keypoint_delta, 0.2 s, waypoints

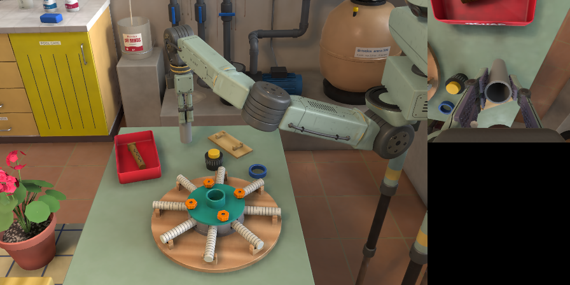R -109 646 1117, 0 100 0, -26 0 97, 37. Base. Camera 775, -1 56 83, 100 2 0

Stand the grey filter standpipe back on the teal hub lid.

R513481453498500511503500492 B500500500
